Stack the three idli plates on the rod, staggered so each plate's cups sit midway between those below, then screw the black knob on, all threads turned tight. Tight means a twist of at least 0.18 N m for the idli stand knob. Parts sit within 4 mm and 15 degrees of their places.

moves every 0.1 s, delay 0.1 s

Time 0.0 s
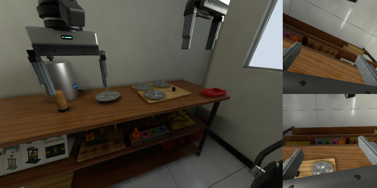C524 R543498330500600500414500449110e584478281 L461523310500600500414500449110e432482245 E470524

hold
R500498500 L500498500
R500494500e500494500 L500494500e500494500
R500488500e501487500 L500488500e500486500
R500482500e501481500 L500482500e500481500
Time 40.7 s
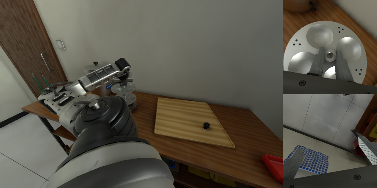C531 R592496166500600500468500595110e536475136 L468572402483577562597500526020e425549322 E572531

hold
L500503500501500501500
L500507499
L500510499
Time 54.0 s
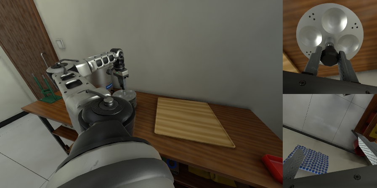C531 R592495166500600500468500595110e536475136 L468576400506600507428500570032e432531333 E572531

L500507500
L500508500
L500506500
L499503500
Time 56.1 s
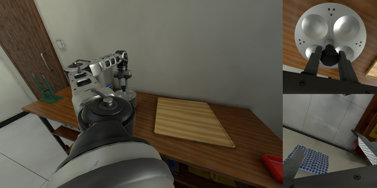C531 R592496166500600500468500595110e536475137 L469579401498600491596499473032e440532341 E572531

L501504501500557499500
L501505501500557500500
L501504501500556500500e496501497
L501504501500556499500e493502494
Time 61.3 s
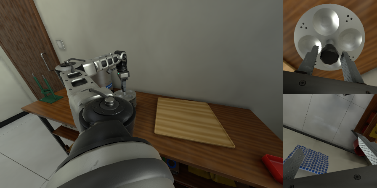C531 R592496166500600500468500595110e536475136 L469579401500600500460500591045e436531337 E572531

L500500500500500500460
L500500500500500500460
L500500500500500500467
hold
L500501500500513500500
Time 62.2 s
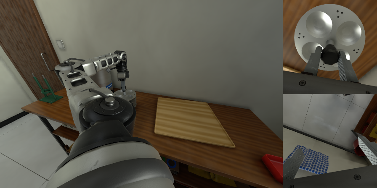C531 R592495166500600500468500595110e536475137 L469579401500600500513500599032e435531337 E572531

L500505501500556500500e499503499
L499505501500556500500e501501502
L499505501500557501500e500501500
L500504502500557501500e501501501
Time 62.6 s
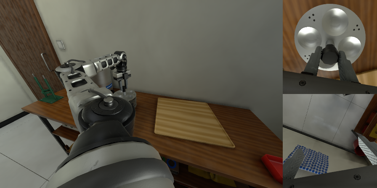C531 R592496166500600500468500595110e536475137 L469579401500600500577500564032e435532337 E572531

L500504502500556500500e500501500
L500505502500556500500e500502500
L500504501500557501500e501500501
L501504501500557501500e501501501
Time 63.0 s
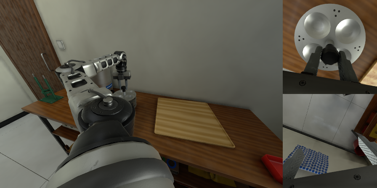C531 R592496166500600500468500595110e536475137 L469580401500600500599500486032e436532337 E572531

L501505501500557500500e500501500
L501505501500557500500e500500500
L501504501500556500500e500501500
L501504501500556500500e500501500
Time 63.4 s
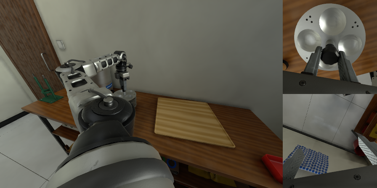C531 R592496166500600500468500595110e536475137 L468579401500600500554500416032e436532337 E572531

L501505501500557500500e500502500
L501504501500557500500e500502500
L502504500500557500500e500500500
L502504500500557500500e499502499
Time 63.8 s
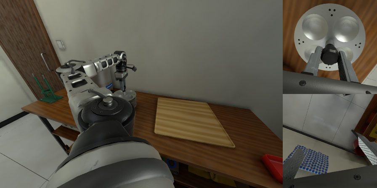C531 R592496166500600500468500595110e536475137 L468579401500600500474500404032e436532337 E572531

L501504500500557500500e499503499
L501505500500557500500e499502499
L501504500500556500500
L501505500500556500500
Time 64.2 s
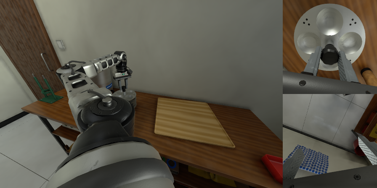C531 R592496166500600500468500595110e536475136 L468579401500600500410500456032e436533337 E572531

L501505500500557500500e499501499
L501504500500545500500e499504499
L501504500499522500500e501502501
hold
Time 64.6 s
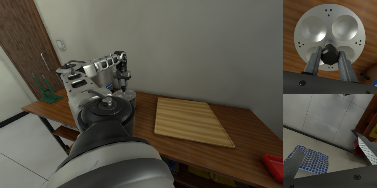C531 R592496166500600500468500595110e536475137 L468579401500600500405500531032e436533337 E572531

hold
hold
L500504499500500500513
hold
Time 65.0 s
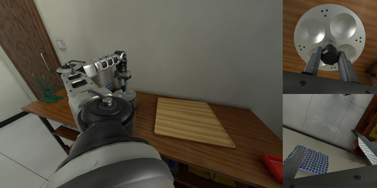C531 R592495166500600500468500595110e536475137 L469579401500600500407500536035e436533337 E572531

hold
hold
L500500500500487500500
L501499501500465500500
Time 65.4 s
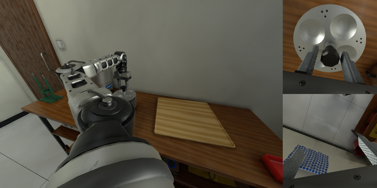C531 R592495166500600500468500595110e536475137 L469580401500600500406500534045e435533337 E572531

L500498501500449500500e501500501
L500498500500445499500
L500499500500444499500
L500499500500444500500e500500500
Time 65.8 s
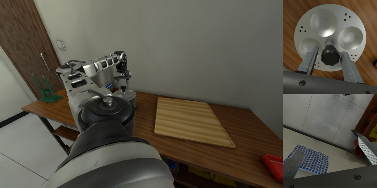C531 R592495166500600500468500595110e536475136 L469579401500600500408500462045e436532337 E572531

L500499500500444500500
L500499500500444500500
L500500500500444500500e500501500
L500500499500444500500
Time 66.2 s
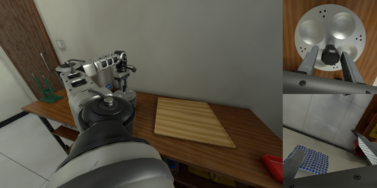C531 R592496166500600500468500595110e536475136 L469579401500600500468500405045e436531337 E572531

L500500500500444500500
L500500500500444500500e500500500
L500500500500444500500
L500500500500444500500e500501500
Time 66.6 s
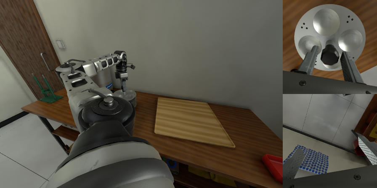C531 R592495166500600500468500595110e536475136 L469579401500600500549500413045e436532337 E572531

L500500500500443500500
L500500500500443500500
L500500500500444500500e499501499
L500500500500444500500
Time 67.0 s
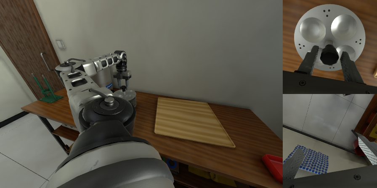C531 R592495166500600500468500595110e536475137 L469579401500600500598500480045e436531337 E572531

L501500500500444500500
L500501500500444500500e500500500
L500500500500444500500
L500500500500444500500e500500500
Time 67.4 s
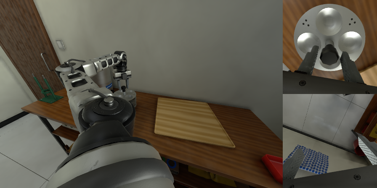C531 R592496166500600500468500595110e536475136 L469579401500600500580500560045e436531337 E572531

L500500500500444500500
L500500500500444500500e500500500
L500500500500444500500
L500500500500444500500e501501502
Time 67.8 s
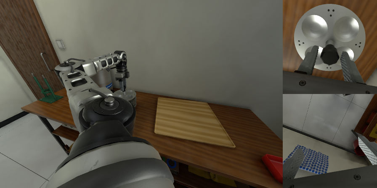C531 R592495166500600500468500595110e536475137 L469579401500600500509500600045e435531337 E572531

L500500500499456500500
L500500500500479500500
L500500500500495500500
hold
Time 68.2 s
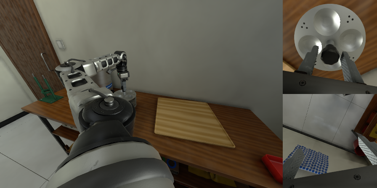C531 R592496166500600500468500595110e536475136 L469579401500600500459500591045e436531337 E572531

L500500500
L500500500500500500460
L500500500500500500460
L500500500500500500467
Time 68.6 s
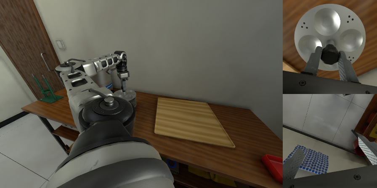C531 R592496166500600500468500595110e536475136 L469579401500600500459500591032e436531337 E572531

hold
L500501500500513500500
L500502500500535500500
L500503500500550500500e500501500
L499504500500556500500
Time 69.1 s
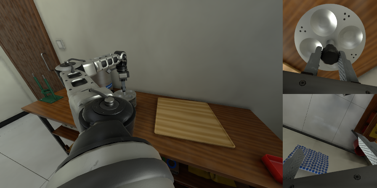C531 R592496166500600500468500595110e536475136 L469579401500600500482500598032e436531337 E572531

L500505500500557500500e500505501
L500505501500557500500
L500505501500557500500
L500505501500556500500e500501500
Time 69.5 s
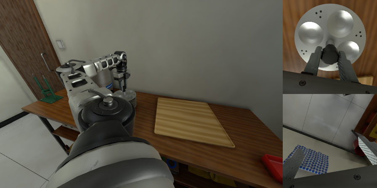C531 R592496166500600500468500595110e536475137 L469580401500600500562500579032e436532337 E572531

L500505501500556500500e499503499
L500505501500557500500e499502499
L500505501500557500500e499501499
L500505501500557500500e499502499
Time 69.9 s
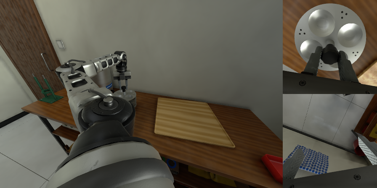C531 R592496166500600500468500595110e536475137 L469579401500600500600500507032e436532337 E572531

L501505501500557500500e500501500
L501505501500557500500e500500500
L501505501500557500500e499502499
L501505501500557500500e499502499
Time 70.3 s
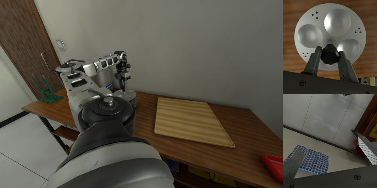C531 R592495166500600500468500595110e536475137 L468579401500600500563500422032e436532337 E572531

L502505501500557500500e500501500
L502505501500557500500e500501500
L502505501500557500500e500501500
L502505500500557500500e499502499
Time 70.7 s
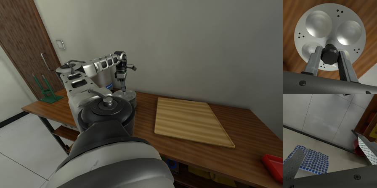C531 R592496166500600500468500595110e536475137 L468580401500600500484500401032e436532337 E572531

L502505500500557500500e499502499
L501505500500557500500e499501499
L501505500499557500500e501501501
L501505500499556500500e501501501
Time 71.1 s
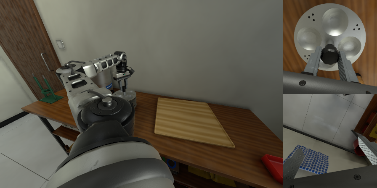C531 R592496166500600500468500595110e536476136 L468580401500600501421500438032e435533337 E572531

L501505499500556500500e498501498
L501505499500557500500e499501499
L500505499499545500500e500501500
L500505500499522500500
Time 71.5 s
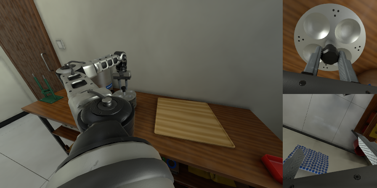C531 R592496166500600500468500595110e536475137 L469580401500600501402500517032e436533337 E572531

hold
hold
L500505499500500500513
hold
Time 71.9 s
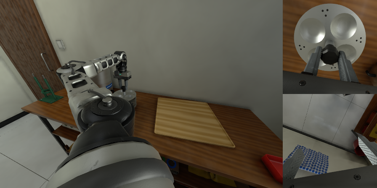C531 R592496166500600500468500595110e536475137 L469579401500600500407500536032e436533337 E572531

hold
hold
L500499500500496500500
L500499500500477500500
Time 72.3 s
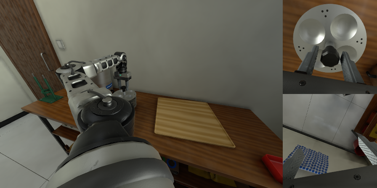C531 R592495166500600500468500595110e536475136 L469581401500600500407500536045e435533337 E572531

L500499500500456500500
L500498500500446500500e500501500
L500498500500444500500
L500499500500444500500
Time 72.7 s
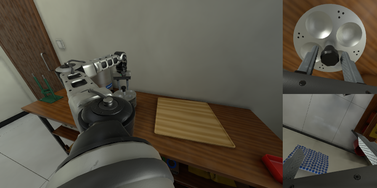C531 R592496166500600500468500595110e536475136 L469580401500600500402500482045e435532337 E572531

L500499500500444500500e500500500
L500499500500444500500
L500500500500444500500
L500500500500443500500e500501500
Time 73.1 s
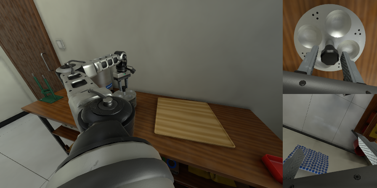C531 R592496166500600500468500595110e536475136 L469580401500600500448500414045e436532337 E572531

L500500500500443500500
L500500500500444500500
L500500500500444500500e500501500
L500500500500444500500
